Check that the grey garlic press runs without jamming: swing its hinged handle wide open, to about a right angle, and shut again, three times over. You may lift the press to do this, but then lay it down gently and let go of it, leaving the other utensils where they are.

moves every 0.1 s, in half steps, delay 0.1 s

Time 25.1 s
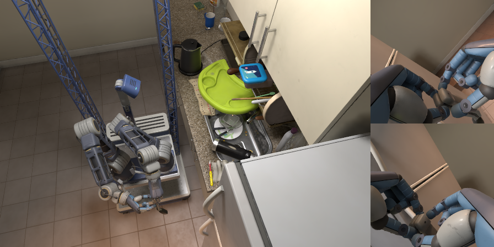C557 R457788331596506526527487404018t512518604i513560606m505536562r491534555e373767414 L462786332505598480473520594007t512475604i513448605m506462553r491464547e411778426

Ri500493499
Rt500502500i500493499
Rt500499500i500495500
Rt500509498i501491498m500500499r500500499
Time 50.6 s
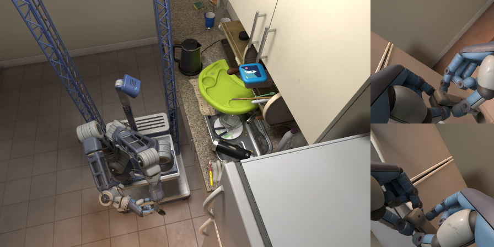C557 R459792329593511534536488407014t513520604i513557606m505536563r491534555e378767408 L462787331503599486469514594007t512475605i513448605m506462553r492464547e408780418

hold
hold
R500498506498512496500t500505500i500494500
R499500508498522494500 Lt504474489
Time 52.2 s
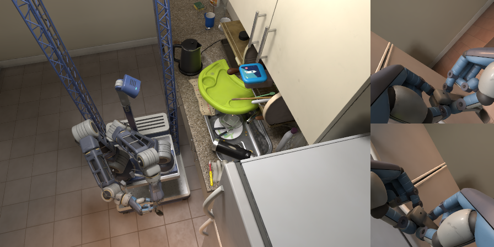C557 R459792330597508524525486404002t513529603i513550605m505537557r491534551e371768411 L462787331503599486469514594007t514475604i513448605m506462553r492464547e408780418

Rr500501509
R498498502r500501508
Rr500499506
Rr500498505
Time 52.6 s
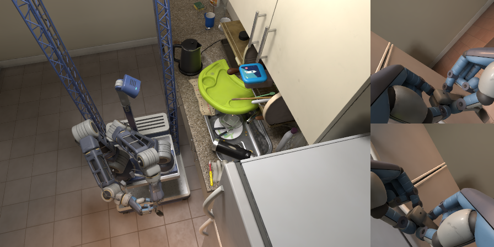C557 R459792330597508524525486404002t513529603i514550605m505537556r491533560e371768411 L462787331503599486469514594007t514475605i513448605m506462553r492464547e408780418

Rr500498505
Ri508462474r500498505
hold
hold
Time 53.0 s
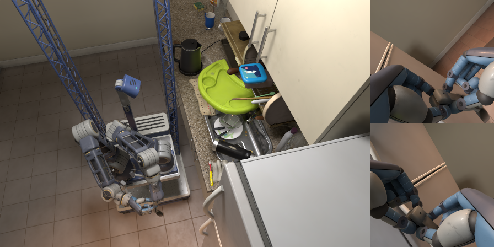C557 R459792330597508524525486404002t513529603i514550605m505537556r491531567e371768411 L462787331503599486469514594007t514475605i513448605m506462553r492464547e408780418

Lt503465482i507534480
L502498504t505460477i509538475
Lt505459476i509539474
R496498500
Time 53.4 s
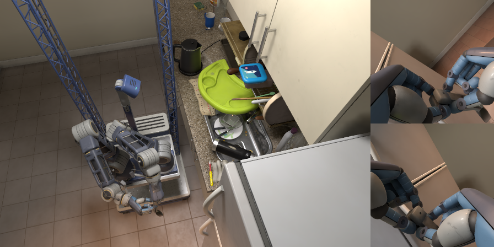C557 R459792330597508524525486404002t513529603i513550605m505537556r491530569e371768411 L462787331503599486469514594006t514474604i513448605m506462553r492464547e408780418

L504498504i509539473
hold
R494498500
L504496504
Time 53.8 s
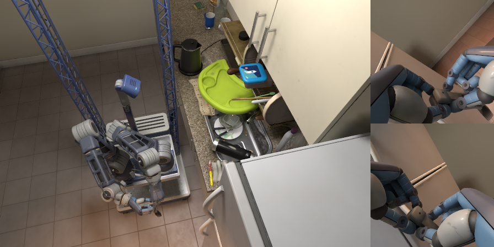C557 R459792330597509524525486404002t513529603i513550605m505537556r491530569e372768411 L462787331503599486469514594006t514474604i513448605m506462553r492464547e408780418

hold
hold
Rr500501507
Rr500503508
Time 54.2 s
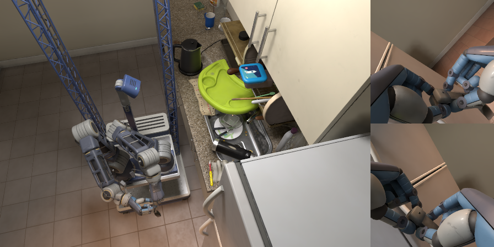C557 R459792330597509524525486404002t513529603i513550605m505537556r491530569e372768411 L462787331503599486469514594006t514474604i513448605m506462553r492464547e408780418

Rr500503508
Rr500503507
Rr500502506
Rr500501506
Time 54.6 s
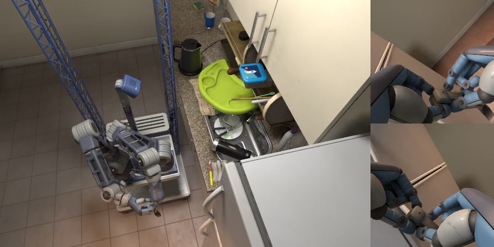C557 R459792330597509524525486404002t513529603i513550605m505537556r492533579e372768411 L462787331503599486469514594006t514474604i513448605m506462553r492464547e408780418

Rr500501505
hold
hold
R492496499r499502505 L508498505
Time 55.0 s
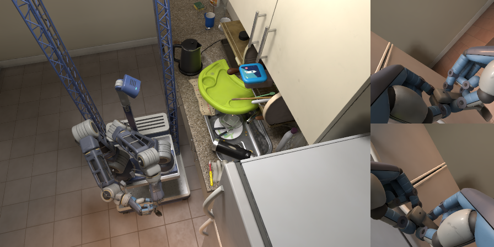C557 R459792330597509524525486404003t513528604i513550605m505537556r492534585e372768411 L462787331503599486469514594006t514474604i513448605m506462553r492464547e408780418

R490496499r499502505
R490496497r499503506 L510498507t503460476
R488496497r499505506 L512498507
R486496497r500507507 L514498507
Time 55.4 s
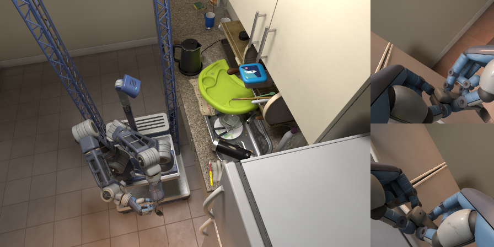C557 R459792330597509525526486404003t513528604i513550605m505537556r491534587e372768411 L463787331503599486469514594006t516474604i513448605m506462553r492464547e408780418

R484496497r500508507
R484496495 L512498507
R484494495 L514498507t500459476i508539473
R484494495
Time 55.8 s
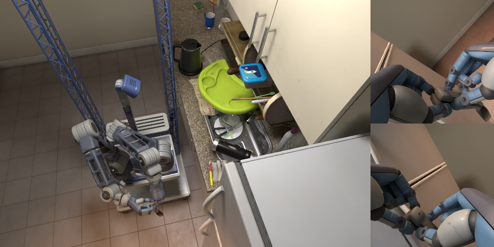C557 R459792330596509525526486404003t513528604i513551606m505537556r491536589e371768411 L463788332503599486470514594006t517474604i514448605m506462553r492464547e409780418

hold
Rr499503505
hold
hold
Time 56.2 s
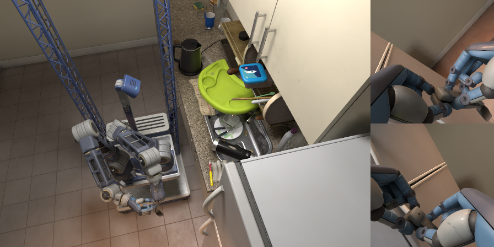C557 R459792330596509525526487404004t513528604i513551606m505537556r491535590e371768411 L463787332503599486470514594006t517474604i514448605m506462553r492464547e409780418

R490496497r498505506 L506498504
R496498500r498507507 L500496502
R498498502r498509507 L498496500
R498496502 L500498502t500460476i508540472
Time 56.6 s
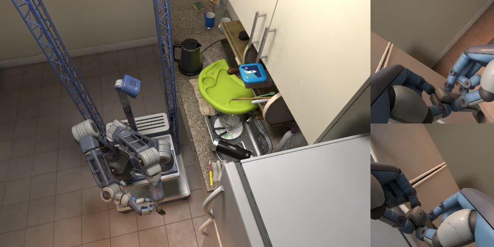C557 R459792330597509524525486404003t513528604i513551606m505537556r491536591e372768411 L462787331503599486469514594006t515474604i514448605m506462553r492464547e408780418

hold
hold
hold
Rm500498505r501491492
Rm500499506r501489489
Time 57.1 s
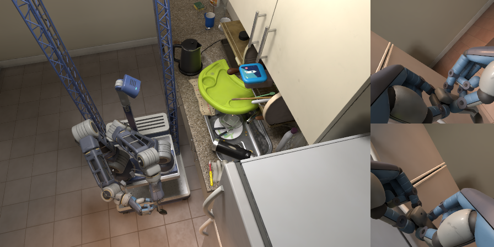C557 R459792330597509524525487404003t513528604i513551606m505537556r491537592e371768411 L462787331503599486469514594006t513474604i513447605m506462553r492464547e408780418

Rm500499506r500489489
Rm500499506r499492491
Rm500498505r500499500
Rm500498505r501505505
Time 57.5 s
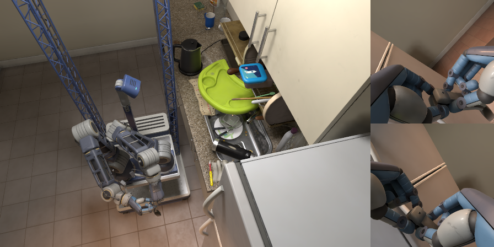C557 R459792330597509524525486404002t513528604i513550605m505535563r491525580e371768411 L462787331503599486469514594006t512473604i513447605m506462553r492464547e408780418

Rm500498505r501507508
hold
Rm500498505r499504504 Lt504461477
Rm500499505r499505505
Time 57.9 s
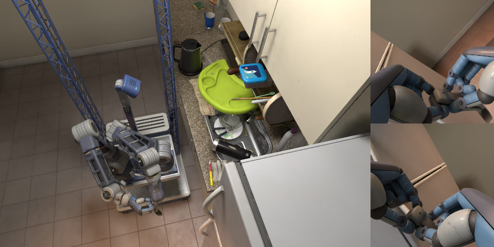C557 R459792330597509524525486404000t513528604i513550605m505532570r492529585e371768411 L462787331503599486469514594006t512473604i513447605m506462553r492464547e408780418

Rm500499505r499507505
Rm500499505r500507506
Rm500499505r499508506 L502498502t502469485i506533481
Rm500500505 L500498502t500489497i502513496
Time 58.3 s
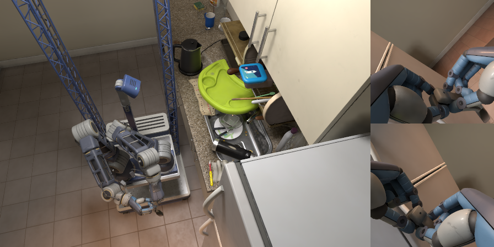C557 R459792330597509524525487404000t513529604i513550605m505531576r491531587e371768411 L462787331503599486469514594006t512473604i513447605m506462553r492464547e408780418

L498496502500500502500t500501500i500499500
L498496502497502512500t500502500i500496500
Rm499500506r500496497 L504498502493502522500t499504499i500495500
Rr500492495 L506500504488502529500t499508499i499492499m500501504r500501504
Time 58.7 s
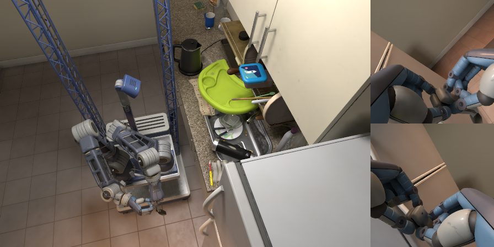C557 R459792330597509524525487404000t513529604i513550605m505530579r491535590e371768411 L462787331499599485469514594010t513476605i514445606m506462553r492464547e409780418

Rm500501506r500490493 L504500504488502533500i499495500m500500505r500502505
Rm500501504r499491493 L504500504488502533500t500503500i499498500m500500505r500502506
Rm500501505r501500500 L506500504488502531500m499500505r500501505
Rm500502506r501505503 L506498504488502531500m499501504r500500504
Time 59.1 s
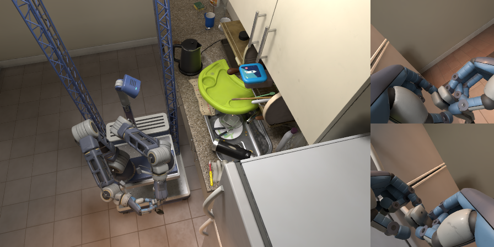C557 R459792330597508524525486404000t514529603i513550605m505530584r491525583e371768411 L462787331476594477467514593020t512483604i513439605m506463557r492466551e415776422

L504500502488502533500m500500502
Rm500502501r500504503 L504500502488502533500m500500502
L506500504488502533500
R500498502m499503501 L506500504488502533500
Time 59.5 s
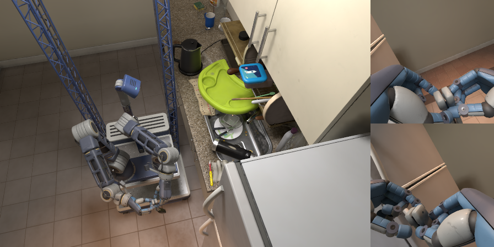C557 R459792330597508524525486404000t514529603i513550605m505530586r492530586e371768411 L462787331454583469464515592018t512482604i513439605m505463561r492466555e420773424

Rm499503502 L504502504488502533500
Rm499503502 L504502504488502531500
Rm500503503 L502502502488504531500
L502502502488504531500
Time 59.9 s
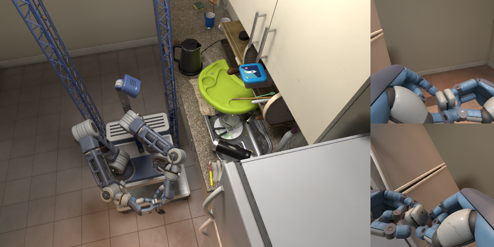C557 R459792330597508524525486404000t514529603i514550605m504531586r492531587e371768411 L463787331434566463462514591018t512482604i513439605m505463562r492466555e426771426

L502504502488504533500
L502504502486506533500
L502502502486506531500
L500502502488504531500
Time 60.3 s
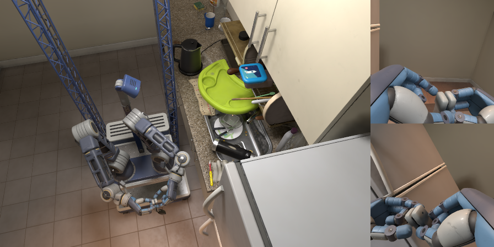C557 R459792330597508524525486404000t513529603i514550605m504532586r492531587e371768411 L463787331419543460462514592018t512482604i513439605m505463562r492466555e432769428

L500504502488504531500
L500504502486504531500e522494494
L500504502486504531500
L500504502488506533500
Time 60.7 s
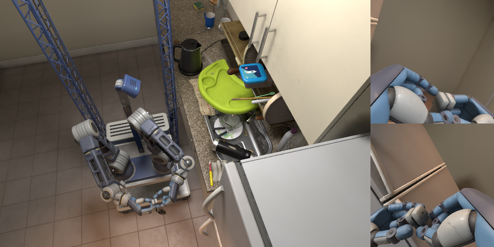C557 R459792330597508524525486404000t513529603i514550605m504532586r492531587e371768411 L462787331410519460462514591018t512482604i513439605m505463562r492466555e437768427

L498504502488506531500
L498504500488504529500
L498502500490504523500
L498500502493502514500
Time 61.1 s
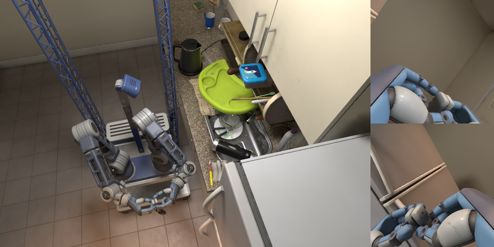C557 R459792330597508524525486404000t513529603i514550605m504532586r492531587e371768411 L462788331408493463462513592018t512482604i513439605m505463562r492466555e444767426

hold
hold
L498496502502498494500t500496501i500505500
L494496500503498488500
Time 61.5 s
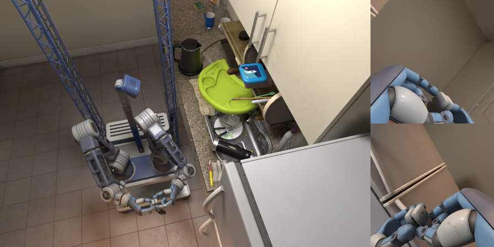C557 R459792330597508524525486404000t513529603i514550605m504532586r492531587e371768411 L462788331408486464462514591018t512482604i513439605m505463562r492466555e446766425

Lt500496500i500505500
Lt500495500i500505500
Lt500495500i500505500
Li500506500
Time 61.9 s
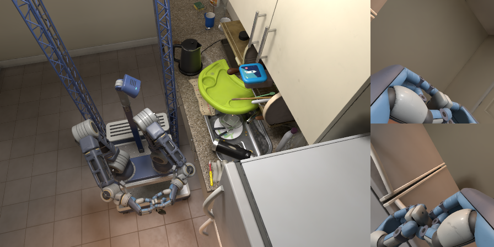C557 R459792330597508524525486404000t513529603i514550605m504532586r492531587e371768411 L461788330408492463462515591011t512478605i513445606m505463562r492466555e444767426

Lt500501500i501506500
Lt501491497i502509497
Lt503474490i505523489m500500498r500500498
Lt505460479i507534478m500500497
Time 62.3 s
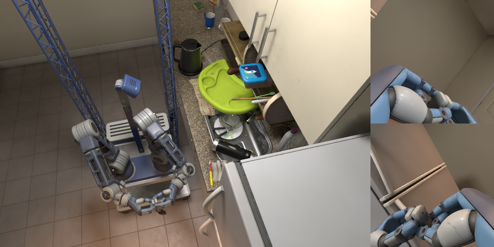C557 R459792330597508524525486404000t513529603i514550605m504532586r492531587e371768411 L461788330408491463462514591008t512477605i513449606m505463562r492466555e444767426

Lt506459476i509536475r500500497
Lt506459476m500500497
Li508536475m500504502r500504503
Lm500502505r500500508
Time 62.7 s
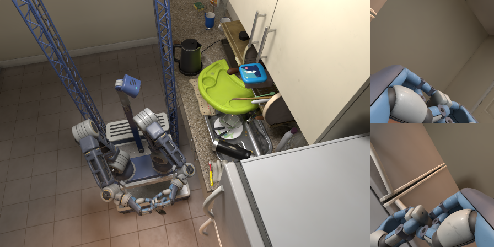C557 R459792330597508524525486404000t513529603i514550605m504532586r492531587e372768411 L461788330408492463462514591004t513473604i513450605m505463559r492466552e444767426

Lm500502506r500499509
Lm500501506r500499508
Lm500502505r500501506
Lm500502505r500502505
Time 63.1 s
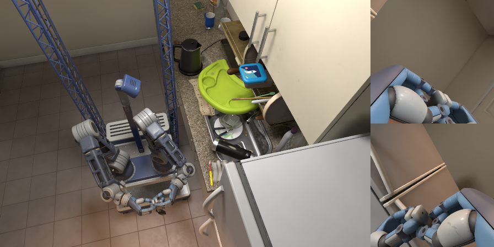C557 R459792329597508524525486404000t513529603i514550605m504532586r492531587e372768411 L461788330408492463462514591002t513473604i513450605m505466566r492467563e444767426

Lm500501505r500502505
Lm500501505r500501505
hold
hold
Rm501498501r499503504
